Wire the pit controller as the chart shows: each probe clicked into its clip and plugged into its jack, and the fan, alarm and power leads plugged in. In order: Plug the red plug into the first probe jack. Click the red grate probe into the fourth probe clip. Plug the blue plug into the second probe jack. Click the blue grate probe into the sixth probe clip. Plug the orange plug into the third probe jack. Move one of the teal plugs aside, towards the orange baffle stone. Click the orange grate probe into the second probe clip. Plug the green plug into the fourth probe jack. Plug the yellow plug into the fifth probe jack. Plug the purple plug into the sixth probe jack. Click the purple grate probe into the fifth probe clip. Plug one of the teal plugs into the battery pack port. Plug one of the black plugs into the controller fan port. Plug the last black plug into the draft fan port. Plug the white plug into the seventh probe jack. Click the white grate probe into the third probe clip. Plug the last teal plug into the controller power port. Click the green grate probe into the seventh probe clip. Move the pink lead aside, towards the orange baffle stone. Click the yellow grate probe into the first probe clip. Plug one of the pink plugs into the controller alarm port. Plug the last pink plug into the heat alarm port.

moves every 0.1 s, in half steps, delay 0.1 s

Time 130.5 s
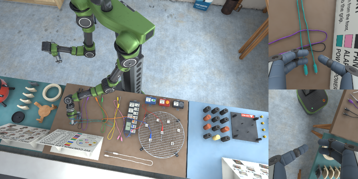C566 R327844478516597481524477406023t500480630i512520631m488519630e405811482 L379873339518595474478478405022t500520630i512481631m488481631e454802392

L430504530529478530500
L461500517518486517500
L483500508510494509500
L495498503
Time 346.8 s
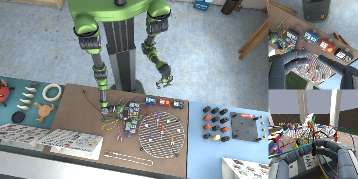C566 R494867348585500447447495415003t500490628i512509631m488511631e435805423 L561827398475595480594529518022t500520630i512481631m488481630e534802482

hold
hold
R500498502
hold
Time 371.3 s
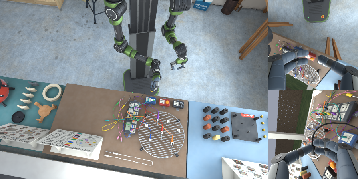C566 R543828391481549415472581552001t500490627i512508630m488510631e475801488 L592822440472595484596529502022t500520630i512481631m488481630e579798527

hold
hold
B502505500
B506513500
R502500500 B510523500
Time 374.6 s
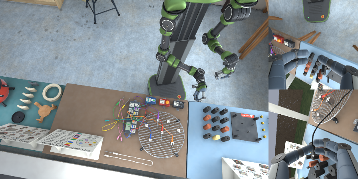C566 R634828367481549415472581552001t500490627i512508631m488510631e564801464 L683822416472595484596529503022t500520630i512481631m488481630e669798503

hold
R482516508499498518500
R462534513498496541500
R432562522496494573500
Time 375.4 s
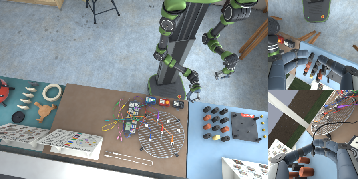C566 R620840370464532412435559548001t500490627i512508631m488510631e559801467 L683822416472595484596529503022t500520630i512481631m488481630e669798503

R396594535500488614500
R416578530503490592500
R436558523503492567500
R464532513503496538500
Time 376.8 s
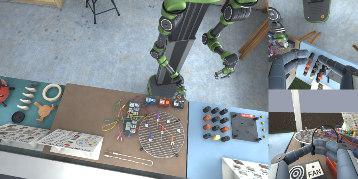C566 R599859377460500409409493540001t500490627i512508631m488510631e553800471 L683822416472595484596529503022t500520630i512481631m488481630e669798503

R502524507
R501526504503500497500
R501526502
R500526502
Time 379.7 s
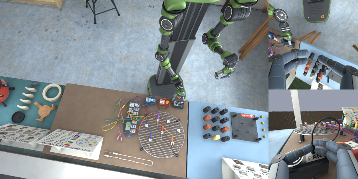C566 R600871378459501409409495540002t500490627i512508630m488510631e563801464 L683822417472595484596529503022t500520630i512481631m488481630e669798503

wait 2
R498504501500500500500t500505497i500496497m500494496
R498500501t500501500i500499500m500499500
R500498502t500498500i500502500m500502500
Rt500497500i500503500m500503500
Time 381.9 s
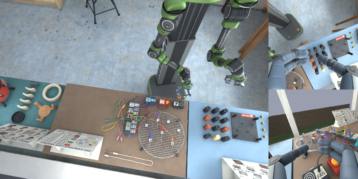C566 R602837381446510417417512555022t500480629i512520631m488519631e547799472 L687790386515599508579493440022t500520630i512481631m488481630e671798457

R450420413514518415500 L483480407525522490500
R448428406508510403500 L488490443516514496500
R449432402503504393500 L494496474
R449426402494500387500
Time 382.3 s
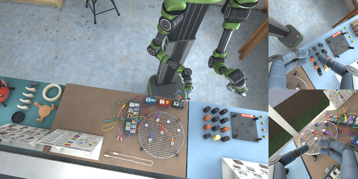C566 R595827369448539424434538565022t500480629i512520631m488519631e547798478 L685787371522596519571498430022t500520630i512481631m488481630e668791438

R450416407486496385500 L500500500500500500500
R452416422481494396500 L500500502500500500500
R461426443482492419500
R472448464485494447500
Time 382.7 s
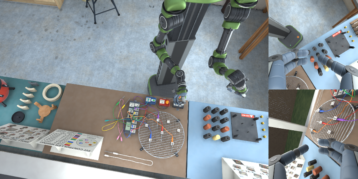C566 R587813352484559421472574561022t500480629i512520631m488519631e553798484 L685787370522596520570498429022t500520630i512481631m488481630e668790437

hold
R493486494 L501500502
hold
R500496502498500500500
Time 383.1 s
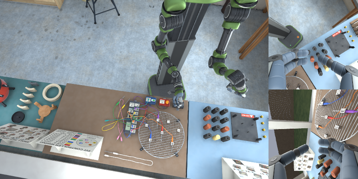C566 R585809349496557418484580557022t500480629i512520631m488519631e556798486 L685787370522596520570498429022t500520630i512481631m488481630e668790437

hold
hold
hold
hold
hold
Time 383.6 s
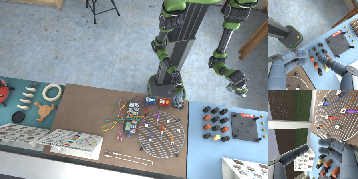C566 R585808349496557418485581557022t500480629i512520631m488519631e556798486 L685787370522596520570498429022t500520630i512481631m488481630e668790437

R501500502
L500496502
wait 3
B500499499
B502493493
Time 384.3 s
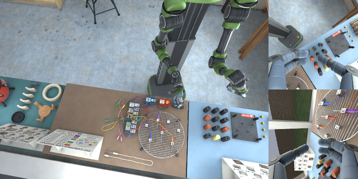C566 R585808349496557418484581557022t500480629i512520631m488519631e556798486 L685787370522596520570498429022t500520630i512481631m488481630e668790437

B507482481
B511469467
B514458455
B516449445
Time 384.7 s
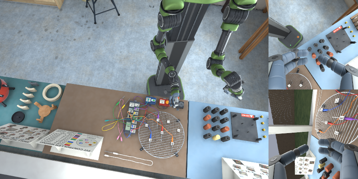C566 R577808348492557418486581557022t500480629i512520631m488519631e549798485 L678787366522596518568499426022t500520630i512481631m488481630e658790430

L487498501 B518443439
B519441438
B518443439
B516448443
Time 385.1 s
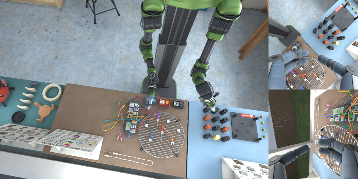C566 R522809346477557421498581559022t500480629i512520631m488519631e526798487 L624787344526595514552499415022t500520630i512481631m488481630e623790414

B514455451
B511465462
B508477475
B504490488
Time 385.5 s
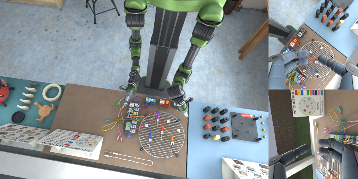C566 R482809354466557425507581558022t500480629i512520631m488519631e507798493 L583787337528595510539498408022t500520630i512481631m488481630e593790405

B505494492
B512488483
B521477469
B529467456
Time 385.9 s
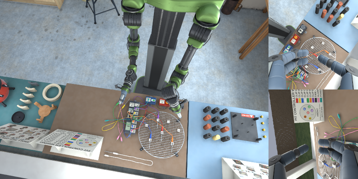C566 R475807356462556427508581558022t500480629i512520631m488519631e502798493 L575787335527596509535499406022t500520630i512481631m488481630e585790402

B535460447
B539455440
B541452438
B540453439
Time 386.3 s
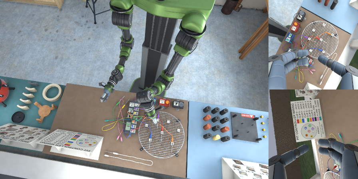C566 R435809362452557433518581556022t500480629i512520631m488519631e486798493 L531787325529596505520499402022t500520630i512481631m488481630e553790391

B536457443
B531463449
B525471459
B518480472
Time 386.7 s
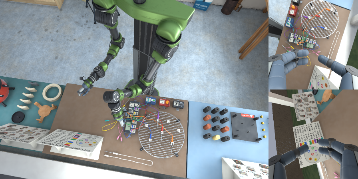C566 R395809375441557442527581552022t500480629i512520631m488519631e468798496 L483787323530595499503498400022t500520630i512481631m488481630e516790384

B509490486
R511496497
hold
hold
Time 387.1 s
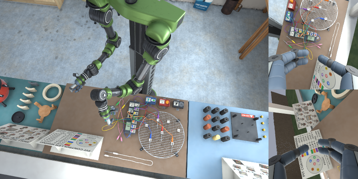C566 R383809381438557446530581551022t500480629i512520631m488519631e462798498 L468787324530595498498498400022t500520630i512481631m488481630e505790383

hold
hold
hold
hold
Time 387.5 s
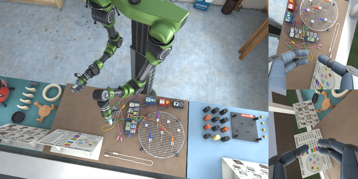C566 R385808381438557446530581551022t500480629i512520631m488519631e462798497 L470787324529596498498499400022t500520630i512481631m488481630e505790383

hold
hold
hold
hold
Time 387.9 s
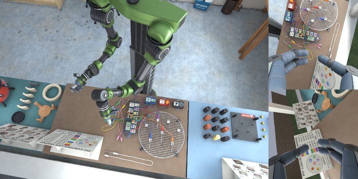C566 R384808381438557446530581551022t500480629i512520631m488519631e462798498 L469787324529596498498498400022t500520630i512481631m488481630e505790383

hold
hold
L500500502
R501506502e500508500 L501506502e500508500
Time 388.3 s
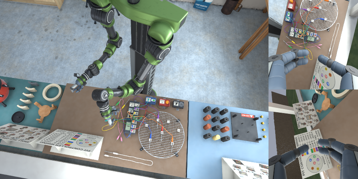C566 R384808381438557446530581551022t500480629i512520631m488519631e462798497 L469787324529596498498498400022t500520630i512481631m488481630e505790383

R503518503e500520500 L503518503e500520500
R503532503e500536498 L504532501e500534500
R502548500e499546498 L504546501e500546500
R502560500e499552498 L502560500e503554503
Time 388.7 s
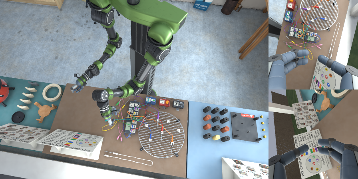C566 R384810381438557446530581551022t500480629i512520631m488519631e462800498 L469789324529596498498498400022t500520630i512481631m488481630e505793383

R502564500e500554500 L501564502e503556503
R502564500e500556500 L501564502e503558503
R503560503e500556500 L501558502e502556500
R503554503e500556498 L501552502e498554500
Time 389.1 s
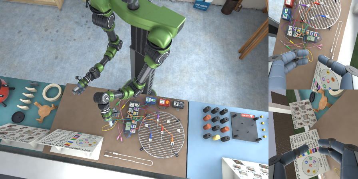C566 R384821381438557446530581551022t500480629i512520631m488519631e462809498 L469799324529596498498499400022t500520630i512481631m488481630e506802383

R501552502e499556498 L502552500e499554498
R502554500e499556498 L502554500e499554498
R502556500e499556498 L502556500e500556500
R502552500e499556498 L502552500e498554500
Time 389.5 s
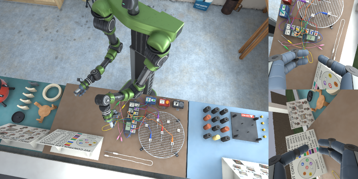C566 R384830381438557446530581551022t500480629i512520631m488519631e462818498 L469808324529596498498498400022t500520630i512481631m488481630e506811383

R502552500e499556498 L501552502e498554500
R501550502e500556498 L501550502e498554500
R501554502e500556498 L501554502e500556500
R501554502e500556498 L501554502e498556500
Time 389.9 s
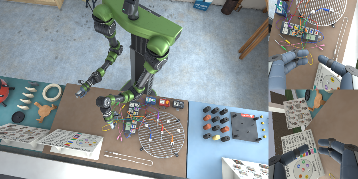C566 R384838381438557446530581551022t500480629i512520631m488519631e462827498 L469816324529596498498498400022t500520630i512481631m488481630e506819383

R502556500e499556498 L502556500e500556500
R502554500e499556498 L502554500e500556500
R502550500e499556498 L502550500e499554498
R501540502e499556498 L501540502e493550494
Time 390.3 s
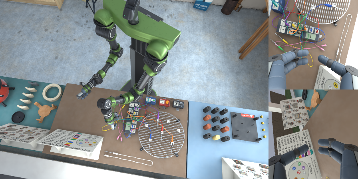C566 R384848381438557446530581551022t500480629i512520631m488519631e462836498 L469826324529596498498498400022t500520630i512481631m488481630e506828383

R501526502e499542498 L501526502e493536494
hold
R502504500
hold
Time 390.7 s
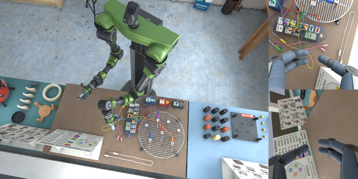C566 R384853381438557446530581551022t500480629i512520631m488519631e462843498 L469832324529596498498498400022t500520630i512481631m488481630e505835383

hold
L495516480502502500500
L486530457504504501500
L476552426505508503500
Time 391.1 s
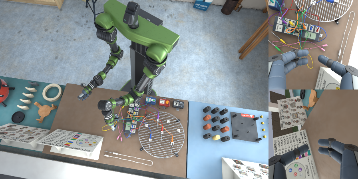C566 R384853381438557446530581551022t500480629i512520631m488519631e462843497 L469832324529596498498499400022t500520630i512481631m488481630e505835383

L468570401507510506500
L461582385507510512500
L461586378510510519500
L462588377510506525500
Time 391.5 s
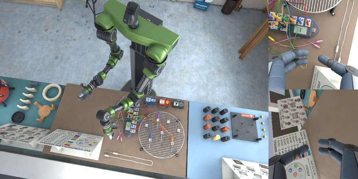C566 R384853381438557446530581551022t500480629i512520631m488519631e462843497 L463844307527596501492503400022t500520630i512481631m488481630e504833377

L462590377509504531500
L460592376508502533500
L460590376508502535500
L456588381505504530500
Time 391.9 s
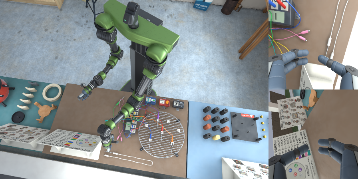C566 R384853381438557446530581551022t500480629i512520631m488519631e462843497 L456859287512599507489508401022t500520630i512481631m488481630e504828367

L454582391502506523500
L455568416498508514500
L463548443497510505500
L477528469
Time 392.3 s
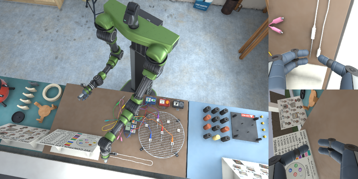C566 R384853381438557446530581551022t500480629i512520631m488519631e462843498 L449872270501600509485509402022t500520630i512481631m488481630e501818355

hold
L497502497496502501500
hold
L500498502
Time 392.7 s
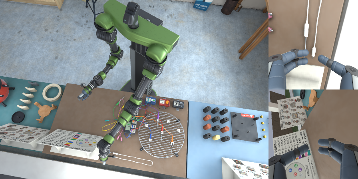C566 R384853381438557446530581551022t500480629i512520631m488519631e462843498 L447874267501600507482508402022t500520630i512481631m488481630e499814352

hold
hold
hold
L500498502
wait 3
L501504502
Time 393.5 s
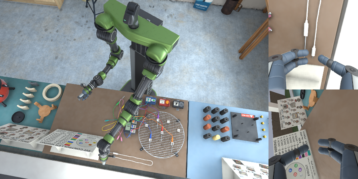C566 R384853381438557446530581551022t500480629i512520631m488519631e462843498 L446874267501600507482507402022t500520630i512481631m488481630e499815352

L501512502500502500500
L501524502
L501532502500504500500
L501536502
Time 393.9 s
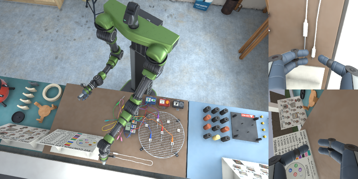C566 R384853381438557446530581551022t500480629i512520631m488519631e462843498 L446877268501600507481507402022t500520630i512481631m488481630e499814352

L501538504
L501534504
L501530502
L501524502
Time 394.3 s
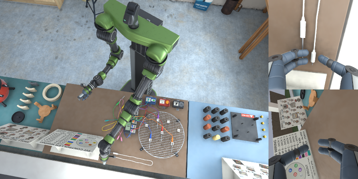C566 R384853381438557446530581551022t500480629i512520631m488519631e462843498 L446882268502600507480507402022t500520630i512481631m488481630e499814351

L503520503
L503514503
hold
Lt500501501
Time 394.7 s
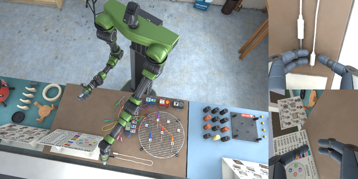C566 R384853381438557446530581551022t500480629i512520631m488519631e462843498 L446885267501600506480506402022t500519629i512481631m488481630e498813351

Lt500502501
Lt500502502
Lt500503502
L504510507t500497502i500505500m500505500
L504514507
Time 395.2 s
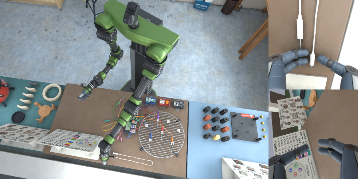C566 R384853381438557446530581551022t500480629i512520631m488519631e462843497 L446885267501600506480506402021t500519628i512481631m488481630e498813351

L504516507t500497501i500505500m500505500
Lt500496501i500505500m500505500
Li500505500m500505500
Lt500497502i500505500m500505500
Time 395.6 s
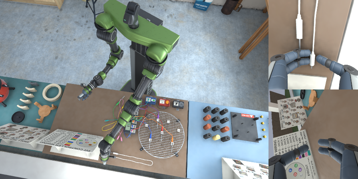C566 R384853381438557446530581551022t500480629i512520631m488519631e462843497 L446886267501600506480506402012t500515628i512486631m488486630e498813351

Lt500502502i500505500m500501500
Li500500499
Lt500497499i500503498m500504498
Lt500492496i500506496m500508496
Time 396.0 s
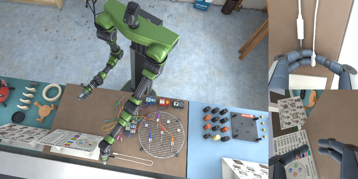C566 R384853381438557446530581551022t500480629i512520631m488519631e462843497 L446886267501600506480506402007t500513628i512490631m488488631e498813351

Lt500488493i500509495m500510494
Lt500490494
Lm500509495
Lt500491495
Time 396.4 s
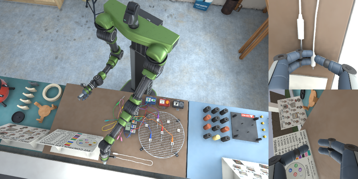C566 R384853381438557446530581551022t500480629i512520631m488519631e462843497 L446886267501600507480507402004t500511626i512491629m488490630e498813350

L505506505
L503486505
L503458503
L507412504503498497500
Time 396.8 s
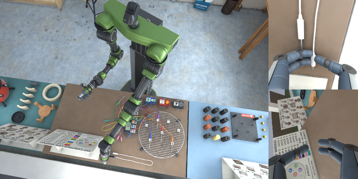C566 R384853381438557446530581551022t500480629i512520631m488519631e462843497 L447886268502600507480507402004t500511626i512491629m488490630e498813351

L514374510506494491500
L522352520507490487500
L527346530508490485500
L531346541504490483500
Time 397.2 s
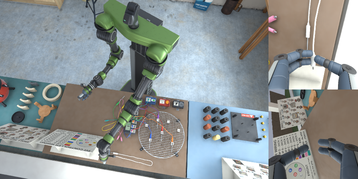C566 R384853381438557446530581551022t500480629i512520631m488519631e462843498 L448873268504600509482509402003t500511626i512491629m488489630e499814352

L535348550503490482500
L535354565498490483500
L537362580494488484500
L541376597489488485500
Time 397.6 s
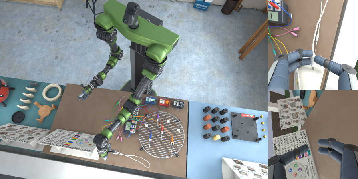C566 R384853381438557446530581551022t500480629i512520631m488519631e462843498 L453849274512599511489512401003t500511626i512491629m488489630e498815353

L545390613486488484500
L550412626483488485500
L553436638483488485500
L556466642483488485500
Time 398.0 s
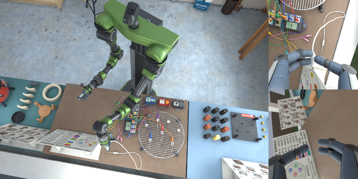C566 R384853381438557446530581551022t500480629i512520631m488519631e462843498 L459829289519598505496506400003t500511626i512491629m488489630e497821361

L555488638485490486500
L547502613488492489500
L536508584492494490500
L522508549
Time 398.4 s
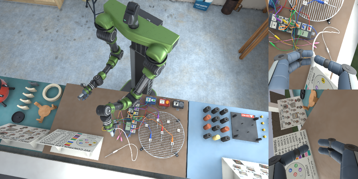C566 R384853381438557446530581551022t500480629i512520631m488519631e462843497 L468823313526596495502495400003t500511626i512491629m488489630e500830375

hold
L504502509500500498500
hold
hold
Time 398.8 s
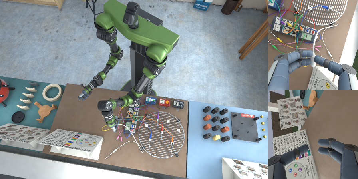C566 R384853381438557446530581551022t500480629i512520631m488519631e462843497 L471824319529596494503493400003t500511626i512491629m488489630e502833379

hold
hold
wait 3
R501492502e500494500 L501492502e500494500
R501482502e500482500 L501482502e500482500
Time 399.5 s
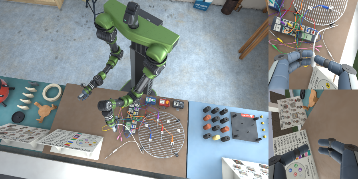C566 R384853381438557446530581551022t500480629i512520631m488519631e462843497 L471825319529596494503493400003t500511626i512491629m488489630e502833379

R501468502e500468498 L501468502e500468500
R501454502e499456498 L502454500e500454498
R502440500e499448498 L502440500e497446497
R502430500e499446498 L502432500e493440494
